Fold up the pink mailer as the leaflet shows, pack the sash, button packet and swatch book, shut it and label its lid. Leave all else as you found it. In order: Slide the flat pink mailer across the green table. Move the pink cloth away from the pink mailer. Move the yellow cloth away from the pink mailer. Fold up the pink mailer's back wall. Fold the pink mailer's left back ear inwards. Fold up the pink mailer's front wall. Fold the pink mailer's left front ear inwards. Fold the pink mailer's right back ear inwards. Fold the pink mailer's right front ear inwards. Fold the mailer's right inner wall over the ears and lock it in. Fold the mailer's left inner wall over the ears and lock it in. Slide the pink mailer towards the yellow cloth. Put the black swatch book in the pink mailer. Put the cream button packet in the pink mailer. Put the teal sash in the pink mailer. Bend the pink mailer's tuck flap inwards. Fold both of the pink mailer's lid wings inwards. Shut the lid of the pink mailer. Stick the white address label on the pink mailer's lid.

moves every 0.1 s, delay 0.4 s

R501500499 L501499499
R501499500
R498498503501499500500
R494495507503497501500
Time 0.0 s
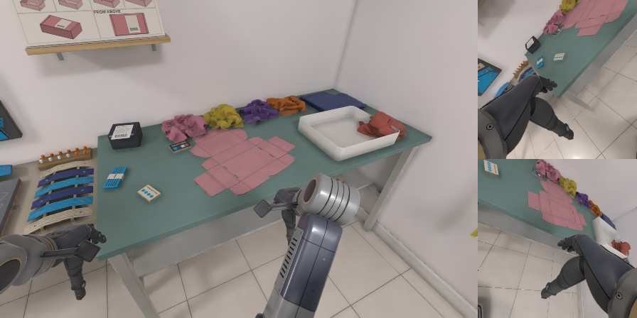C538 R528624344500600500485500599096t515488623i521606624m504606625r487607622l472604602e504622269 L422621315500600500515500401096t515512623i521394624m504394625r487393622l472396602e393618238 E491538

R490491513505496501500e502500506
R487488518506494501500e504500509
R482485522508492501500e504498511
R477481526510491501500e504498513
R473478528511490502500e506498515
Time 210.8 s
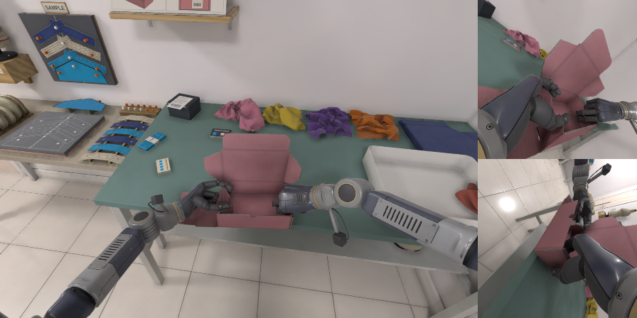C542 R537651361501587550400499504010t513535623i523560625m506559624r490543554l478543551e610585282 L490641364599512493492510401048t520482625i524421625m509418625r490459565l479460558e414627270 E508542

R505533498r501501506
R505534498
hold
Rt500504499
R501503504499500500500 L502503504499500500500
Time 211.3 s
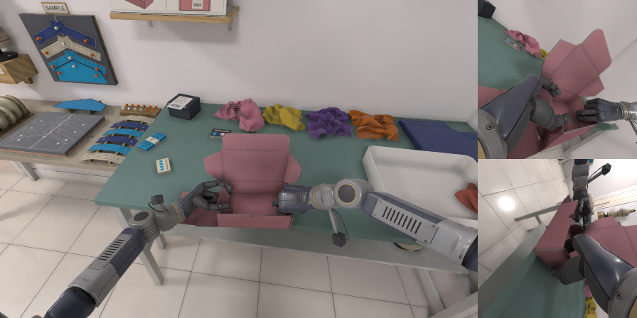C542 R537651362501586551400499504010t513534623i523560625m506559624r490543553l477543551e610586282 L490641364599512493492510401047t520482625i524421625m509418625r490459565l479460558e414628270 E508542

Rt500505498r500501507
Rr500501504
Rr499500503
R501504500500500500500
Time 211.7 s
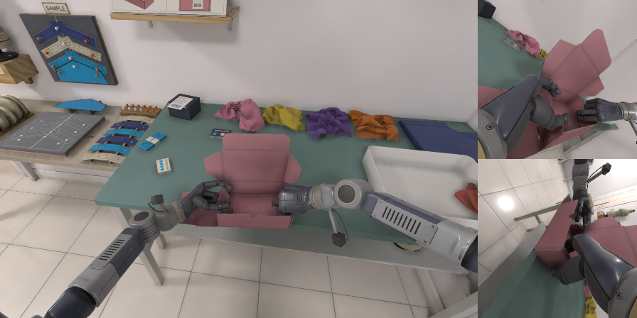C542 R537651362501586550400499504010t513535623i523560625m506559624r490543554l478543551e610587282 L490641364599512493492510401047t520482625i524421625m509418625r490459565l479460558e414627271 E508542

Rt500505499m500498499r499500501
Rr500500501
Rt499504499i499500500m500499499
R500503500t499501499i499504500m501503499r500499500
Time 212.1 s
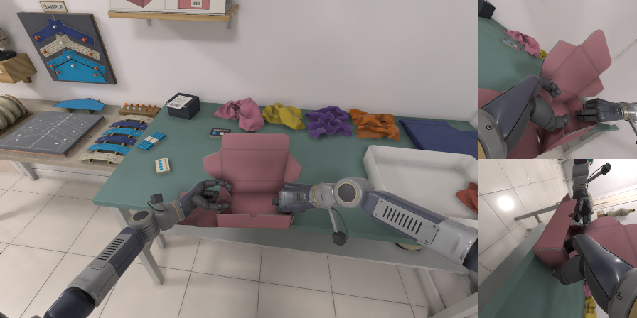C542 R537650362501586551400499504011t513535623i523561625m506560624r490544558l478543551e609586280 L490640363599511493492510401049t519484625i524421625m508420625r490459565l479460558e413627269 E508542

R500501500t499500499r500499500e500497501
R500499500t499500499m500503500e500496502
R501496500t500500499i501501500m500502500r501499499
R501495499t500499499
Rt500499500r500500499
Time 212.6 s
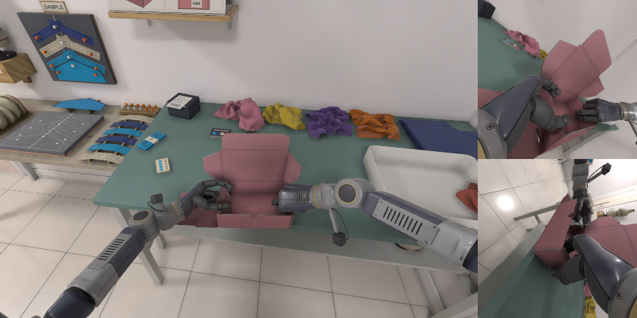C542 R537650362501586551400499504011t513535623i523561625m506561623r490545557l478543551e610586280 L490640363599511493492510401049t519484625i524421625m508420625r490459565l479460558e413627269 E508542

Rm500499500r500500499
Rt500499501i500498499
Rt500499501r500500499
Ri499497499
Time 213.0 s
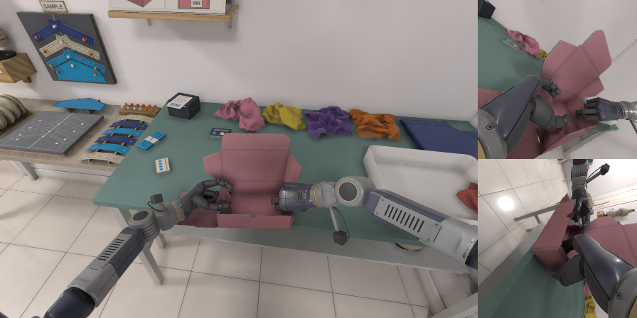C542 R537649361501586550400499504017t513533622i523566625m506565623r490544557l478543551e610585280 L490640363599511493492510401049t519484625i524421625m508420625r490459565l479460558e413627268 E508542

Rm499499500
Rm499498500
R501500499
hold
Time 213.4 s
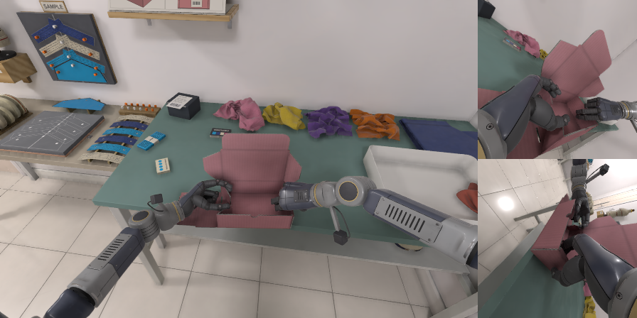C542 R537649361501586550400499504018t512532623i524566625m507564624r490543556l478543551e610585280 L490640363599511493492510401049t519484625i524421625m508420625r490459565l479460558e413627268 E508542

hold
Rt501499500
R500499499t502490501i500507500m501509501r500499502l500498503
R500497499t502489501i501510500m501512501r500497504l501497505
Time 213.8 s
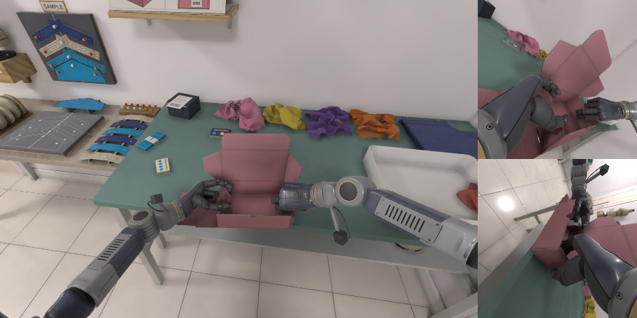C542 R537649361501586550400499504018t512532623i523565625m506564624r490544556l478543551e610585280 L490640363599511493492510401049t519484625i524421625m508420625r490459565l479460558e413627268 E508542

R500496500i501510500m501512501r500499505l501496505
R500497500i501507500m500504500r500499503l501499504
Rt501498500r500497504l500500503
Rr500498504l500501503
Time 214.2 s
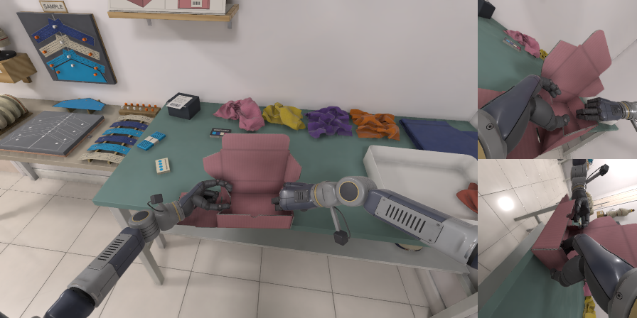C542 R537648361501586550400499504026t514527624i523568625m506567624r490543557l478541552e610585280 L490640363599511493492510401049t519484625i524421625m508420625r490459565l479460558e413627268 E508542

Rl500500502
Ri500499501
Ri500498501r500500502
Ri500497501r500500502l501500501
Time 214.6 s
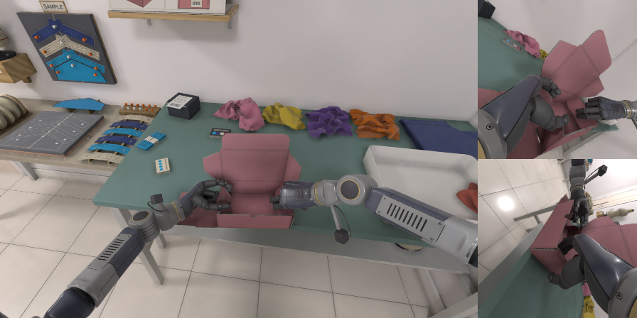C542 R537647361501586550400499504040t515521624i524578625m506575625r490540562l478539557e610584280 L490640363599511493492510401049t519484625i524421625m508420625r490459565l479460558e413627268 E508542

Rt500503500i500501500m500497500r500501502
R501500500498499500500t500504501i500501500m500496501
R501500501496497501500
R500501501497497501500t500503500m500501500
R500501501499498501500t500505500
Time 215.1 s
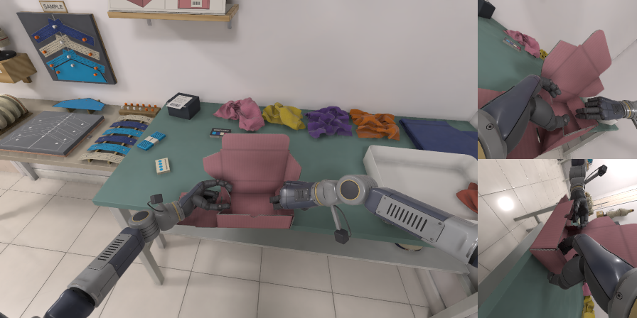C542 R537647361501586550400499504040t515520624i524577626m506574625r490539565l478539559e610584280 L490640363599511493492510401049t519484625i524421625m508420625r490459565l479460558e413627268 E508542

R501501500500499502500t500505500
R501501499500499502500
Rt500504500
R500500500t500504500 L499504500i500499500
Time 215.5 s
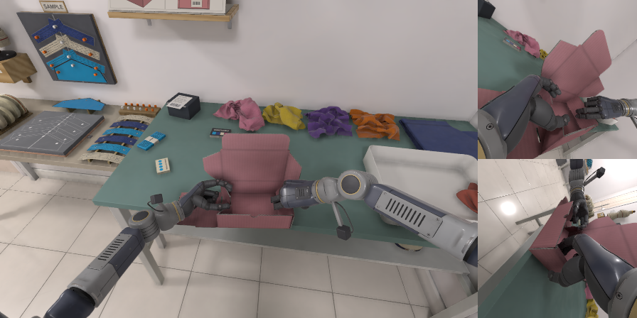C542 R537648361498588547400498501036t515524625i524578626m506572626r490540567l479539560e609585281 L490640363599511493492510401049t519484625i524421625m508420625r490459565l479460558e413627268 E508542

Rt500504500 L494504500t496504500i500497500m498497500
Rt500504500 L489504499t496509500i500492500m499493500l500501501
R500500500500501499500t500504500 L485503500t496513500i500490500m499489500r500501501
Rt500504500 L484501500t495514500i500492500m498490500
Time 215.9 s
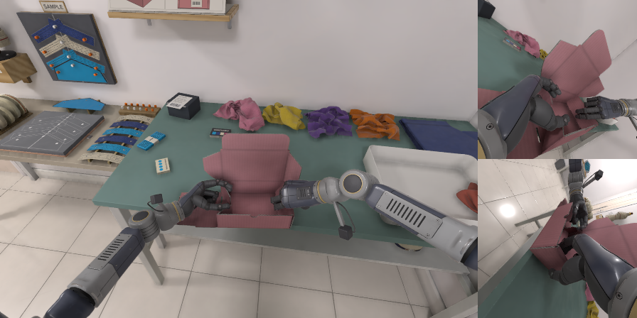C542 R537648361496588547400495499032t515529625i524578626m506574625r490540567l479539560e609587280 L490640363599511493492510401049t519484625i524421625m508420625r490459565l479460558e413627268 E508542

Rt499504500 L486494498t494513499m498491500
Rt499504500 L490488495t493510499m497494500
Rt500508497i500495499m500496499r500500499l500500499 L494490495t494507499m498497500e492495497
R499500498t503523489i499486497m500488496r500500497l500500497 Lt499501500m500501500
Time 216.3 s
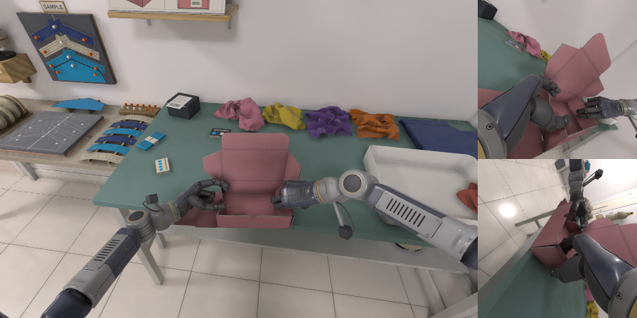C542 R537648362496588547400496500028t516534625i524579626m506574625r490540567l479539560e609587280 L486640363599511493492510401058t520488625i524414626m508415625r490459565l479461559e412627267 E508542

Rt505536479i498478495m499480493 Lt501497500m500503500
Rt505534479i498480495m499480492r500500497 Lt502496500
R500499499t503525485i498485496m499482493r500500497l501500498
Rt503525485l501500498
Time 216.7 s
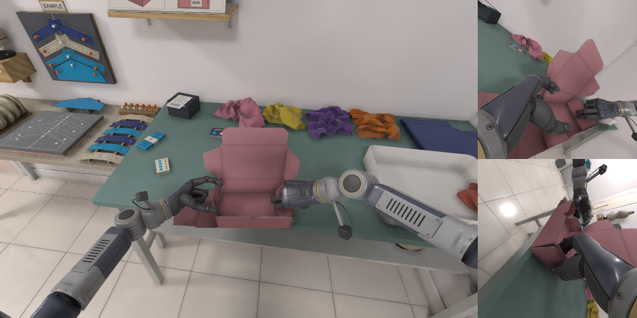C542 R537648361497588547400496500024t515537625i524578626m506574625r490540566l479539560e609587279 L482637361599512493492509401077t513501624i524410626m506406625r490460566l479461559e409626265 E508542

Rt503526485i499485496r499500497l501500498 L500498498
R500498499t503527484i499483495m499483493r499500497l500500498
Rm499482492l500500498 L499499498
Rt501520489i499486496m500485494r500501497l500500498
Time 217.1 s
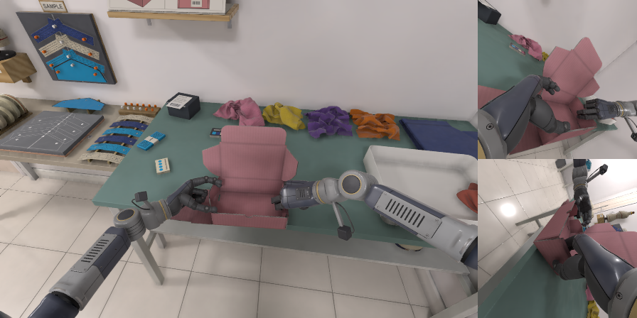C542 R537648361497588547400496500003t517549620i523567624m506566623r491541563l479540557e609587279 L482637361599512493492509401072t514497624i524410626m506409625r490460566l479461559e409625265 E508542

Rt500515493i499488497m500487495l500501498
Rr500501498l500501498
R501500498i499489497m500488495r500501498 L499497500501500505500t500491500i500508500m500508500
R503500496500498499500l500501499 L497494500503499514500t500487500i500511500m500512500
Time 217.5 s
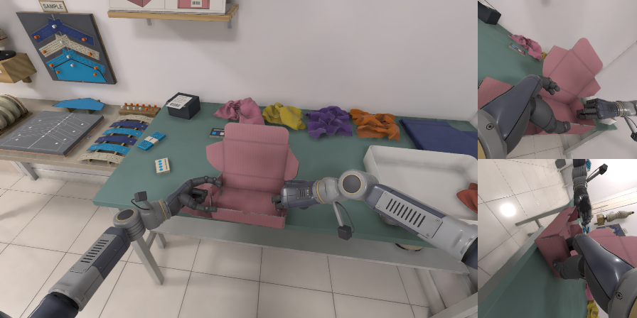C542 R537648361497588547400496500002t517550620i523568625m505566624r490540560l479540554e609587279 L482637361599512493492509401073t515497624i524410626m506409625r490460566l479461559e409625264 E508542

R504500494500497500500t499518491i499488496m500487494r500501499 L496491500504499519500t500487500i500511500m501512500
R504500494500497500500 L496490501503499521500t500496500i500501500m500502500e467467513
R504500495500497500500 L496490501503498521500t501483498i499508499m500508498r500499498l500499499e465458518
R505500495500497500500 L496491500504498521500t500501500i500501500m500501500r500499500l500499500e467449522
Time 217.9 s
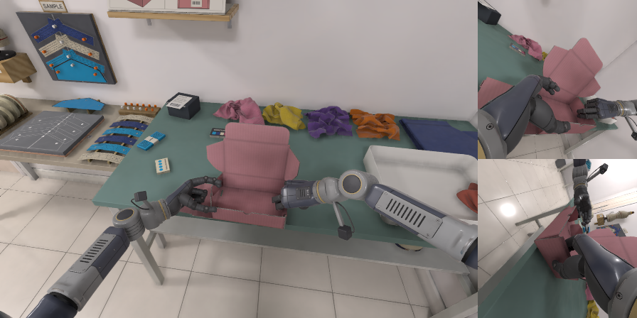C542 R537648361497588547400496500003t517548621i523568625m506565624r490541557l478541552e609587279 L481636361599515493492509401070t515496624i524411626m506410625r490460566l479461559e407624265 E508542

R503503496500500499500 L497493500503499516500t501485498i499511499m500510498r500500499l500499499
R500508497500505497500e500493504 Lt500505501i501500500m500500501r500500501l500500501
R499512498500506497500t499520490i499487496m500486494r499501499e499494505
R500517498499503498500t500523488i499485496m500484493e497502503 L500500500500500500500
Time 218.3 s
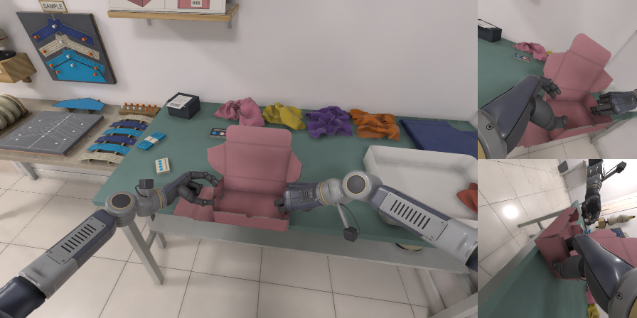C542 R539648359495588547400497495003t517548621i523568625m506565624r490542556l478541551e610588278 L479634362590544497491512401048t515483624i524420626m506420625r490460566l479461559e394611269 E508542

R501519499t505531480i499484495 Li500498500
R501521499t506533478m499483493
R501522499t503518491i499492498m499492497 L501501501
Rt499500500i499500500m499500500
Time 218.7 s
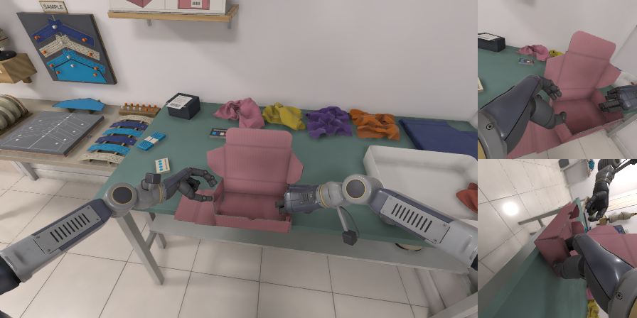C542 R539649359499588548400499500003t516548622i523567624m506565624r490542556l478541551e611586278 L478632363582557499490513401038t515479624i524426625m506425625r490460566l478461559e388599275 E508542

R501522498t500499500i500501500m500501500
R502521498
R503521498
R503522498i500499500m500499500
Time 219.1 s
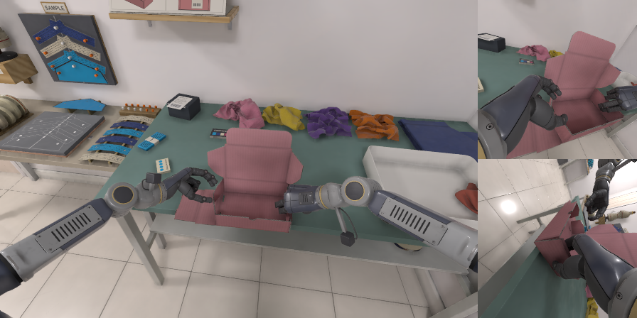C542 R539650360499587549400498501003t516547622i523566624m507565623r490543556l478542551e611587279 L478633363582557499490513401043t515482625i524424625m506424625r490459566l478461560e388599276 E508542

Rt500504499i500497500m500497500r500499502
Rt500505499i500495500m500495500
Ri500494500m500495500
Rt500506498r500500503
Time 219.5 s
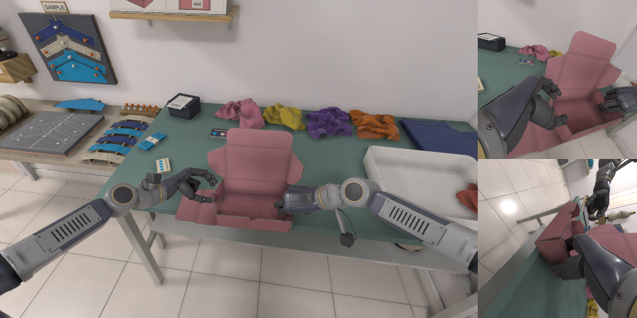C542 R539650360499587549400498501008t515543623i523567624m506566623r490543554l478541551e611587279 L478633363582557499490513401043t515482625i524424625m506424625r490459566l478461560e388599276 E508542

Rt500507497i499494499m500495499
Ri499494499
Rt500508497i499493498m500494498r500500504
Rt501509497i499493498 L502501503
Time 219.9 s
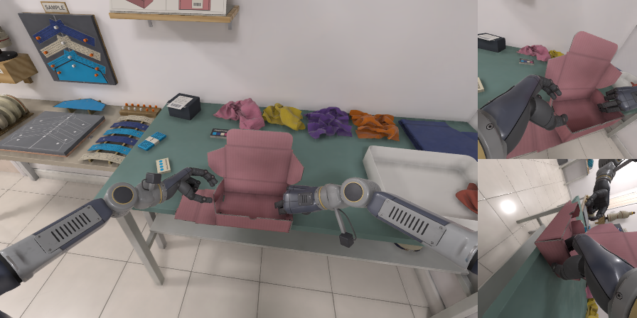C542 R539650360499587549400498501006t515543623i523564625m507563624r490543554l478541551e611587279 L478633363582557499490513401043t515482625i524424625m506424625r490459566l478461560e388599276 E508542

Rt501510496i499492497m499493498r499500504 L502502504
Ri499492497 L502502503
Rt501511495i499491496m499493497r499500505
Rm500492497
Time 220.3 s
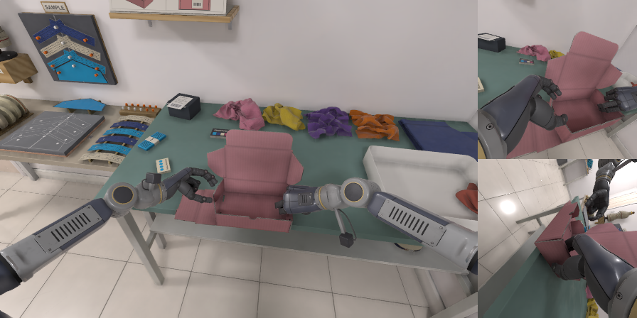C542 R539650360498587549400498501005t515543623i523563625m507562624r490543554l478541551e611588279 L478633363582557499490513401043t515482625i524424625m506424625r490459566l478461560e388599276 E508542

Rt501512495i499490496m500492496
Rt501508495i500493497m500496496
Rt500490499i500502499m500504498r500498508l501499504
Rt500484499i500505499m499507499r499500511l500499503
Rt500480500i500507500m499509501r500498514l501498506
Rt500484502i501507501m499507502r499501516l500500503
Rt500491502i501506501m500505502r499501515l500500503
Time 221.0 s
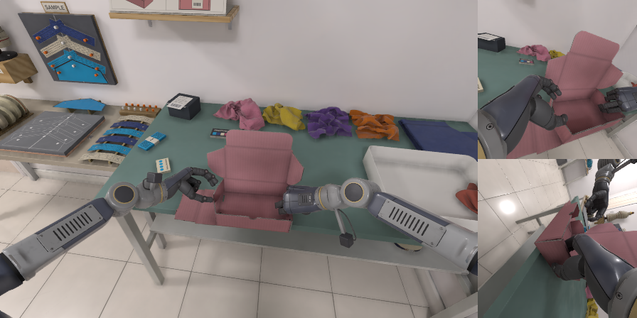C542 R539651360498587549400497501005t515543623i523563624m507562624r490543555l478541551e611588279 L479633364582557499490513401043t515482625i524424625m506424625r490459566l478461560e389600277 E508542

Rt500496502i500504501r499504514l500500502
Ri500501501r499504513
R498520499
R496510500l501500501 L500502503
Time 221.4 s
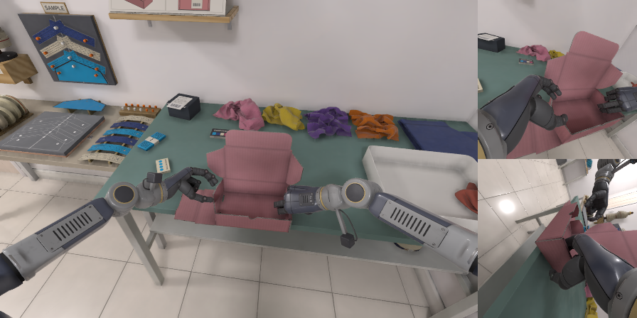C542 R540650360498587550400497501031t515525622i523570624m506571624r490539562l478540557e611588278 L478633364582557499490513401043t515482625i524424625m506424625r490459566l478461560e388600277 E508542

R495502501
R495495501r500504509
R498492499i500498500m500499500r500501505l500499501e499486508
Ri500498500r500501500
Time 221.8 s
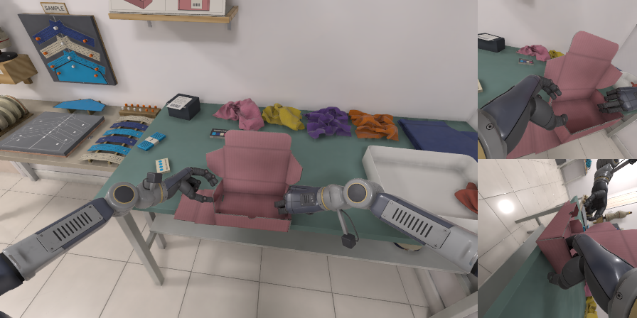C542 R540650360498587550400497501038t515520624i524574625m506573625r490539566l478540558e611588278 L478633364582557499490513401043t515482625i524424625m506424625r490459566l478461560e388600277 E508542

R500497498r500498491
Rr501498490
Rr501496494
Rr500499496
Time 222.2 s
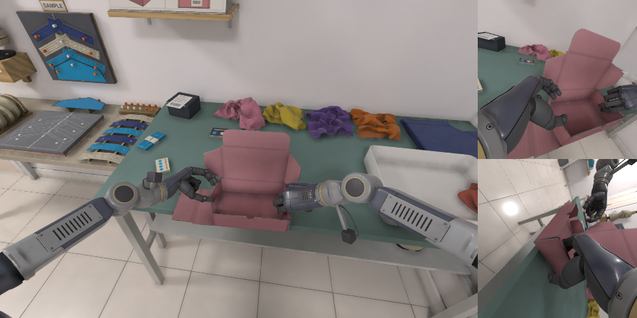C542 R539648358500589546400499501038t515520624i524574625m506574625r490543577l479539559e611584278 L479633363582557499490513401043t515482625i524424625m506424625r490459566l478461560e388599275 E508542

hold
Rr500500498
R501501499r500500499
hold
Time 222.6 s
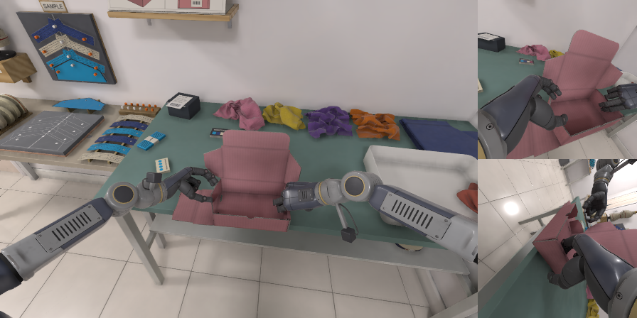C542 R539647358500589546400500501038t515520624i524573626m506573625r490541568l479539560e611583279 L478633363582557499490513401043t515482625i524424625m506424625r490459566l478461560e388599275 E508542

hold
hold
hold
R493498499t500497500i500503500m500503500
R487495500
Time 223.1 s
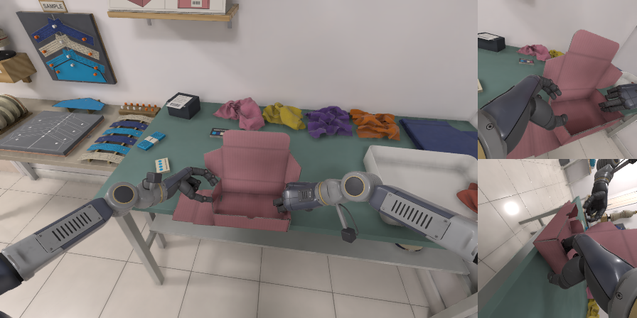C542 R539647359500589546400500501038t515520624i524573626m506573625r490540566l478539560e611583279 L478633363582557499490513401043t515482625i524424625m506424625r490459566l478461560e388599275 E508542

R491490500
R497487499
R500491499
hold
R500499499
